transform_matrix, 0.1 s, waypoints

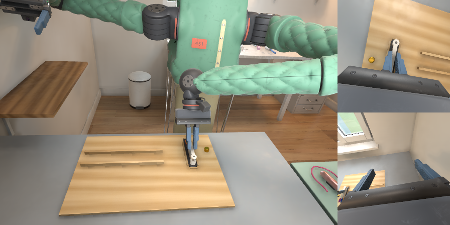R 586 -543 401, 89 13 -43, 19 -98 10, 110. L 571 -54 57, 46 9 -88, 18 -98 0, 10. Camera 1120 -106 526, -84 -5 -54, -9 99 5
right matrix: 0.412 0.187 0.892 0.586 0.172 -0.977 0.126 -0.543 0.895 0.101 -0.434 0.401; gripper: 0.110
left matrix: 0.867 0.181 0.463 0.571 0.159 -0.983 0.086 -0.054 0.471 -0.001 -0.882 0.057; gripper: 0.010

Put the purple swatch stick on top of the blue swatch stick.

right matrix: 0.411 0.187 0.892 0.586 0.172 -0.977 0.125 -0.543 0.895 0.102 -0.434 0.401
left matrix: 0.869 0.181 0.461 0.570 0.160 -0.984 0.084 -0.054 0.469 0.001 -0.883 0.051; gripper: 0.000
